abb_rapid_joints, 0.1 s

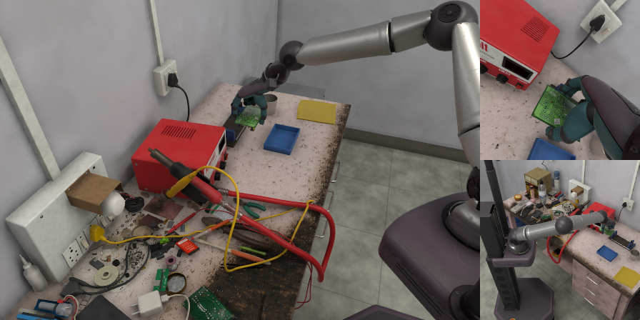R joints 19 60 58 77 -49 34 -4, 662 212 130, 0 0 -100, 71 71 0, 57, tips 15 11 125, 24 84 125, 7 81 125, -10 41 63, -22 39 57. Torso joints 628. Camera -163 603 721, 71 -31 -64, -40 -91 -1
MoveAbsJ [19.4,60.3,58.2,77.3,-48.9,33.5,-4.3], vmax, fine, tool0;
g_MoveTo 57.2;
Set_thumb [15.4,10.6,124.6];
Set_index [23.6,84.5,125.1];
Set_middle [6.7,81.0,125.4];
Set_ring [-9.9,40.7,62.8];
Set_little [-21.6,39.3,56.9];
Set_torso [627.8];

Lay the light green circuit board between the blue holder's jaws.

MoveAbsJ [15.6,69.0,59.9,61.6,-48.4,39.5,-13.3], vmax, fine, tool0;
g_MoveTo 42.2;
Set_thumb [15.5,12.6,124.6];
Set_index [23.4,83.3,125.1];
Set_middle [6.8,80.3,125.3];
Set_ring [-9.9,40.8,62.8];
Set_little [-20.9,39.7,56.5];
